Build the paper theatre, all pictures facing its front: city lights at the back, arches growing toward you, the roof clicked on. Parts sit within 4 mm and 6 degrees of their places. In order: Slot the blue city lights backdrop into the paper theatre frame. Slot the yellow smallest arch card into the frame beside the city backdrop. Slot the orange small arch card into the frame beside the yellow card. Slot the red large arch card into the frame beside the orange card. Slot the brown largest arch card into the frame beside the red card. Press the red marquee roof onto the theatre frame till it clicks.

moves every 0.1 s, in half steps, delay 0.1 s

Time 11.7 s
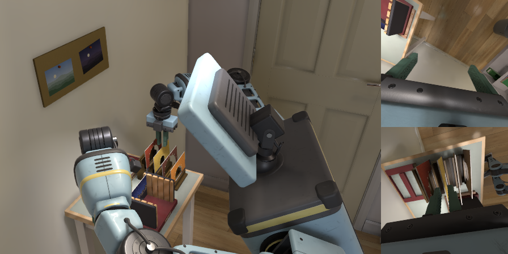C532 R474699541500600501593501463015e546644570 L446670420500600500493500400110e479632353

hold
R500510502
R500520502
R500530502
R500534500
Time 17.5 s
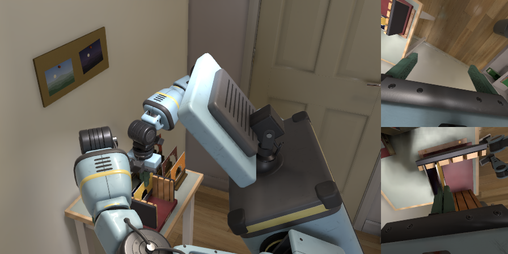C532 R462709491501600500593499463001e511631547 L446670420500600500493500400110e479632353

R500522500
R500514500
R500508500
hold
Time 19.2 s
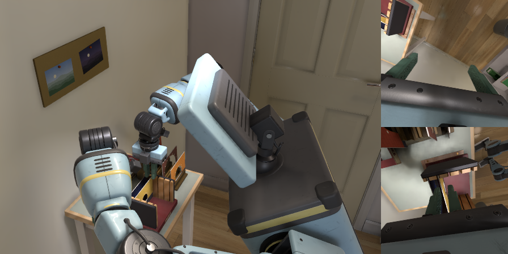C532 R468703498501600500593499463016e520631554 L446670420500600500493500400110e479632353

R562498587
R560506589502500500500
R552516585502500502500
R543524579
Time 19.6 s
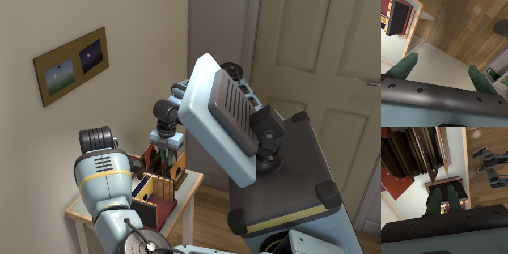C532 R482702517500600500593500463016e541639567 L446670420500600500493500400110e479632353

R533528565
R523526548
R513520532
R508512520
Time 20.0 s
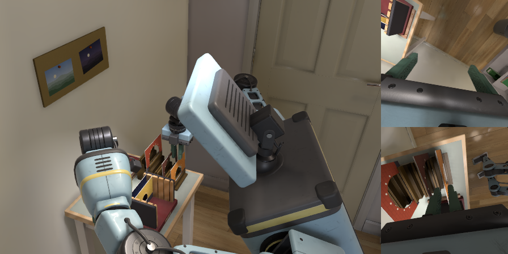C532 R490707532500600500593500463016e555652573 L446670420500600500493500400110e479632353

R504504510
hold
hold
hold
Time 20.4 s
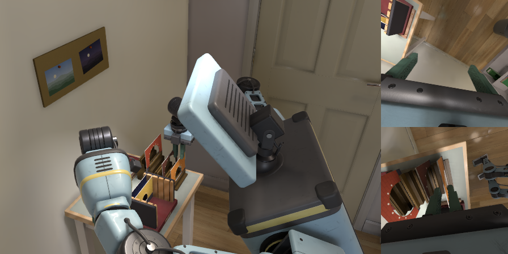C532 R491709534500600500593500463016e558655574 L446670420500600500493500400110e479632353

hold
R500510500
R500520502
R500530502
R500534500
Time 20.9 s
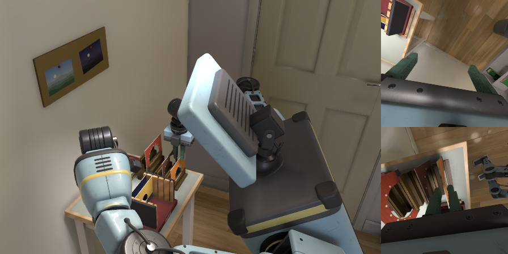C532 R491711535500600500593500463016e558655574 L446670420500600500493500400110e479632353

R504528498
R508518498
R506510498
hold
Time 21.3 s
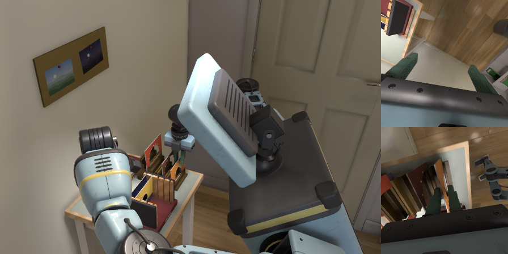C532 R492717534500600501593500463016e558656574 L446670420500600500493500400110e479632353

hold
R500500500500500500484
hold
hold
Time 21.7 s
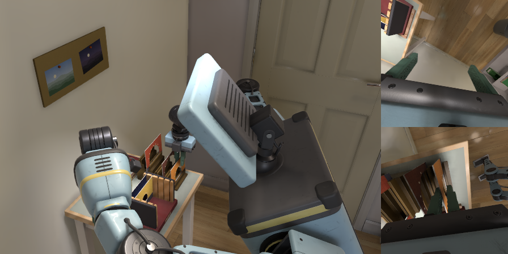C532 R492717534500600501593500463004e558656574 L446670420500600500493500400110e479632353

hold
R500498500
R500490500
R500476500
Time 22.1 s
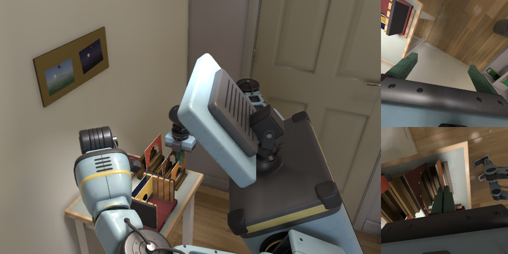C532 R492717534500600501593500463001e558656574 L446670420500600500493500400110e479632353

R498454500
R498434498
R494416488
R488404476e472458492
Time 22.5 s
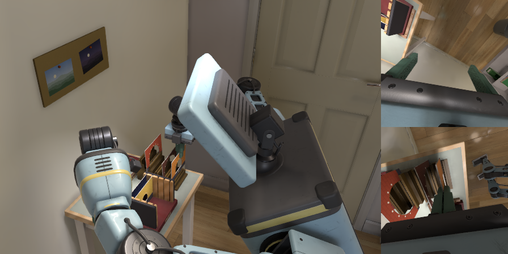C532 R492705534500600500593500463001e559655574 L446670420500600500493500400110e479632353

R479406460
R469418443
R461432425
R456452415
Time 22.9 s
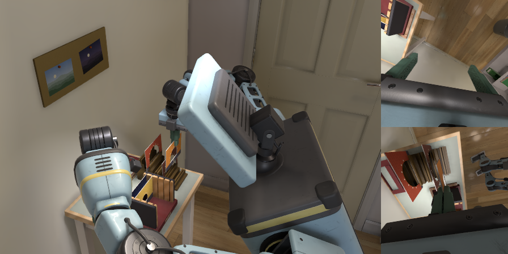C532 R486686523500600501593501463001e550642571 L446670420500600500493500400110e479632353

R452470409500500498500
R452484405e419442439
R456500409e425460441
R459514419e433474445
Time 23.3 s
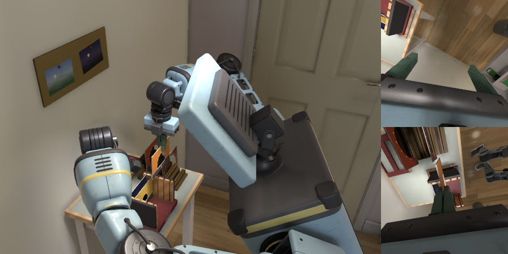C532 R475680503501600501593500463001e533625559 L446670420500600500493500400110e479632353

R467520435
R475522452
R483518470
R490512484
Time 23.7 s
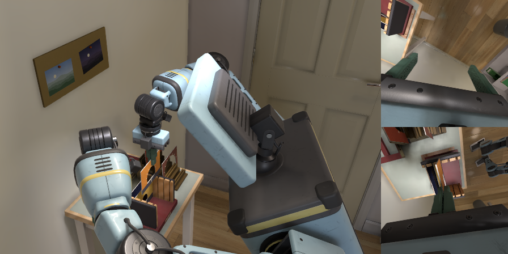C532 R469684490501600501593500463001e520621548 L446670420500600500493500400110e479632353

R496506492
hold
hold
hold
R500508500
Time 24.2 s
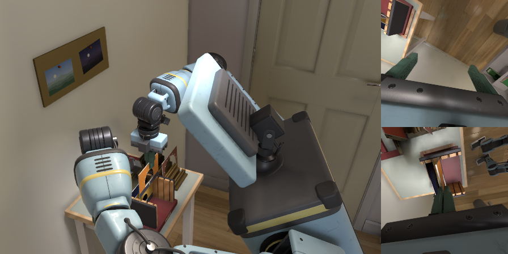C532 R468685488500600501593500463001e518621546 L446670420500600500493500400110e479632353

R500514500498500500500
R500518502
R500518502
R502520500
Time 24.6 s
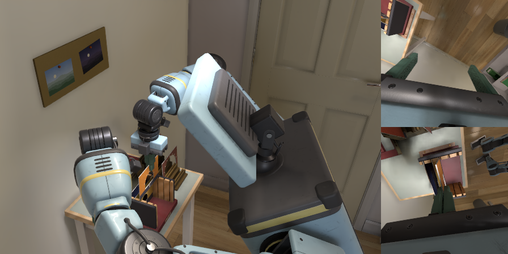C532 R468688488500600500593500463001e518622547 L446670420500600500493500400110e479632353

R500524500
R500534500
R500542500
R500550500
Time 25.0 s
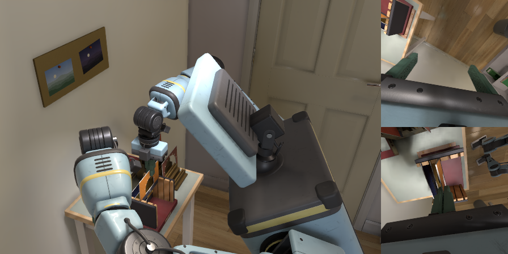C532 R468695488500600500593500463001e517624547 L446670420500600500493500400110e479632353

R500554500
R500554500
R502550500e486526502
R500542500
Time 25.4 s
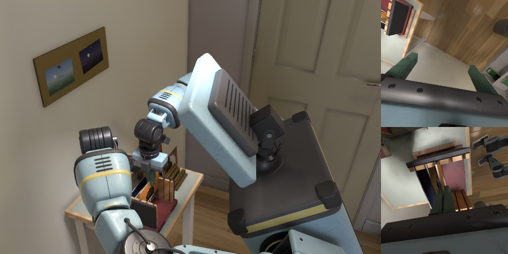C532 R468707488500600500593500463001e514627547 L446670420500600500493500400110e479632353

R500534502
R500522500
R500514500
R500508500
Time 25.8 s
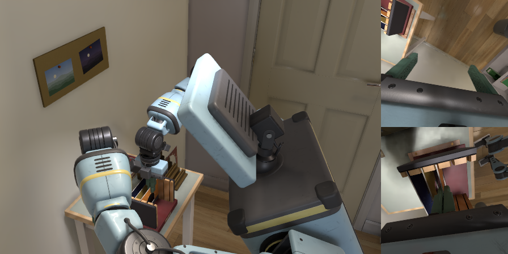C532 R468713489500600500593500463001e512631547 L446670420500600500493500400110e479632353

hold
hold
R500502500500500500515
R500500500
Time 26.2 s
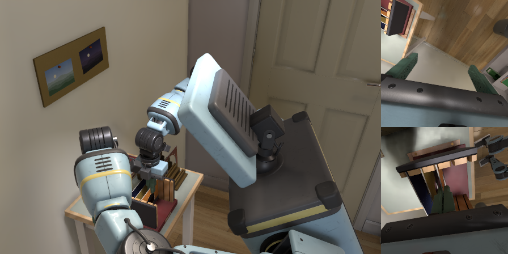C532 R468714489500600500593500463001e511631547 L446670420500600500493500400110e479632353

R500498500
R500494500
R500488500
R500480502
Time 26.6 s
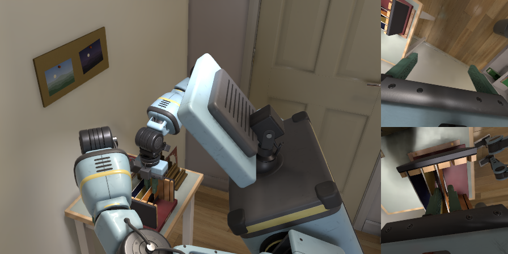C532 R468713489500600500593500463016e511631547 L446670420500600500493500400110e479632353

R500466506
R498454514
R497454534
R495458558
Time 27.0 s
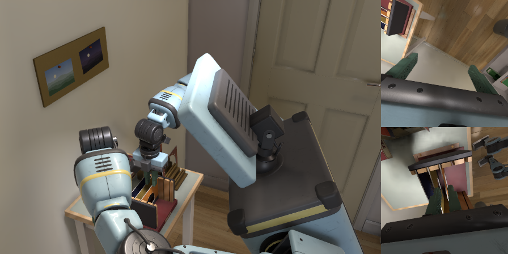C532 R468705491500600500593500463016e514629548 L446670420500600500493500400110e479632353

R495460578
R494462590
R494466596
R494470596e547520537
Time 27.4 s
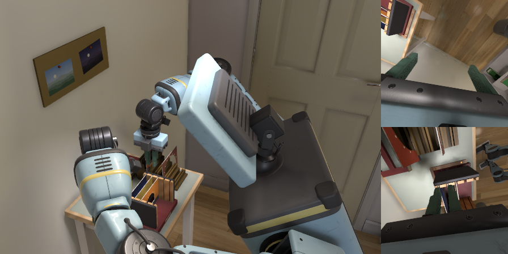C532 R467696509500600500593500463016e525629556 L446670420500600500493500400110e479632353

R494476598e543526535
R494486596
R496496590502500500500
R499504580
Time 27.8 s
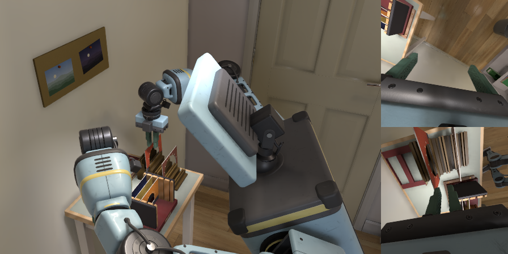C532 R466691530500600499593499463016e535634564 L446670420500600500493500400110e479632353

R499508564502500502500
R499510550
R499510534
R500508520
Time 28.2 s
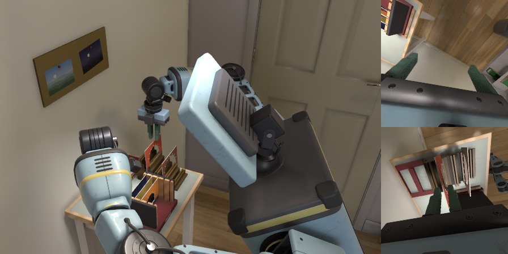C532 R466693543500600500593500463016e540638567 L446670420500600500493500400110e479632353

hold
R500500502
hold
hold
R508510494
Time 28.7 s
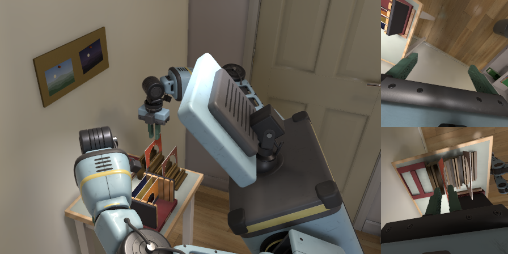C532 R466694545500600500593500463016e541639567 L446670420500600500493500400110e479632353

R514520490
R512528492
R506534496
R500536500
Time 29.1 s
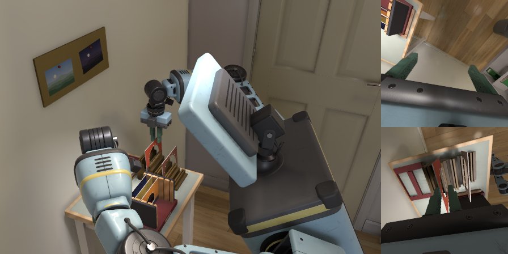C532 R468697544499600501593502463016e542640568 L446669420500600500493500400110e479632353

R496542502498500496484
R498544502
hold
hold
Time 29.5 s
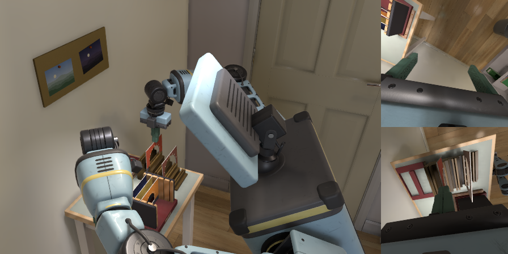C532 R467697544497600502593503463000e542640568 L446669420500600500493500400110e479632353

R504544500
R502536500
R502524500
R502502496
R500480486
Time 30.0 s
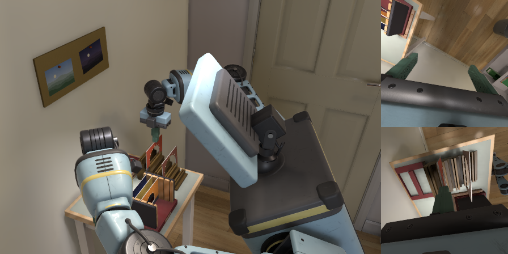C532 R467697544499600501593502463000e541640568 L446670420500600500493500400110e479632353

R495458462e486482490
R493448438
R493452420
R494458410
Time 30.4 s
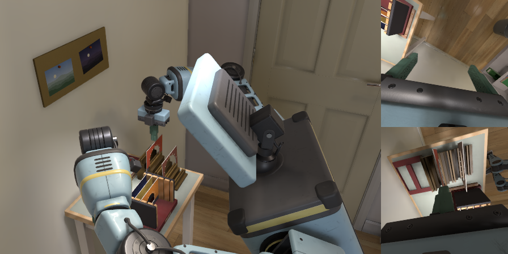C532 R466689536500600501593500463000e538636566 L446669420500600500493500400110e479632353

R500472402
R508484400
R516492400500502498500
R522500400e465474465
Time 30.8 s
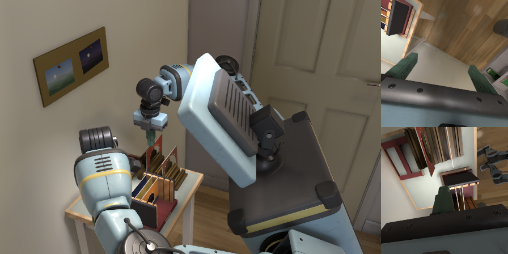C532 R466683515500600501593501463000e531627558 L446669420500600500493500400110e479632353

R524508406e467480467
R523510420e471482467
R521510434
R515508450
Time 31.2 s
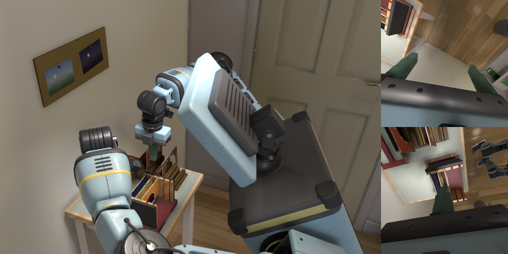C532 R471684494500600501592500462000e523621551 L446670420500600500493500400110e479632353

R511506466
R506504480
R502502490
hold
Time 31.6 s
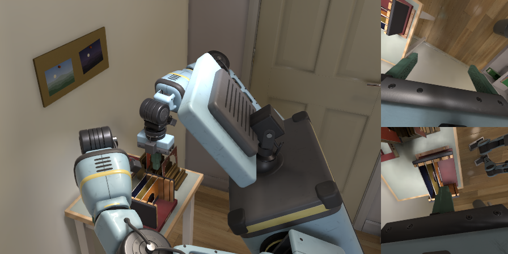C532 R473685486500600501593500462000e520619547 L446670420500600500493500400110e479632353

hold
hold
R500502510500500500516
R498504522
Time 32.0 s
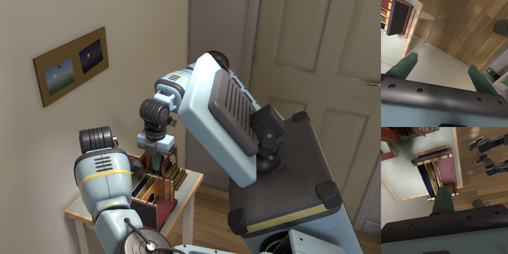C532 R473685486500600501593500462000e520619547 L446670420500600500493500400110e479632353

R495506540
R491510556
R489512576
R488514590
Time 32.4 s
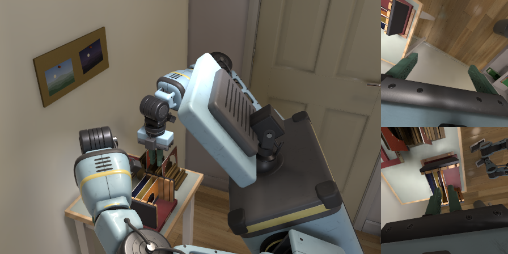C532 R472687496500600501593500462016e524622551 L446670420500600500493500400110e479632353

R488516598
R488516598e539544543
R488516600
R488516600500498502500
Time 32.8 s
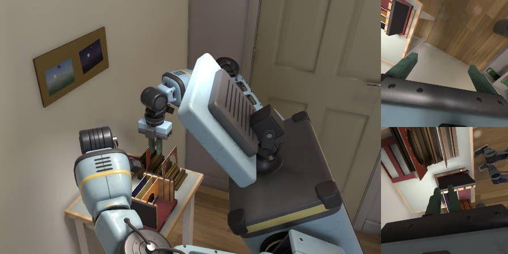C532 R470690518501600500593500462016e532630561 L446670420500600500493500400110e479632353

R490512592
R493512580
R495510564
R497506550
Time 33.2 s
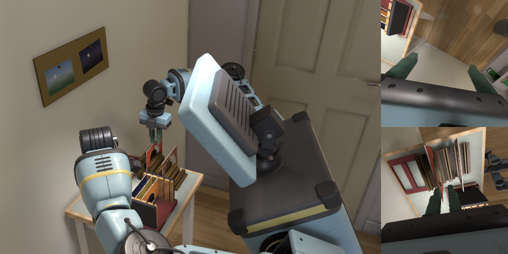C532 R468693537500600500593500463016e540637567 L446669420500600500493500400110e479632353

R497502534
R498502520
R500502510
hold
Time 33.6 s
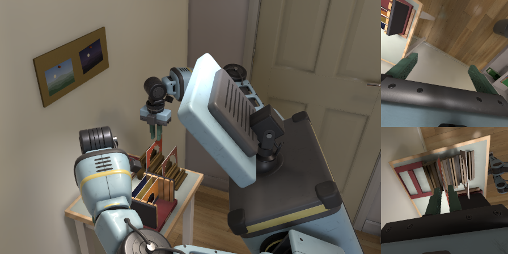C532 R468694544500600500593500463016e542639568 L446670420500600500493500400110e479632353

hold
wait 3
R498500498
hold
R500500498
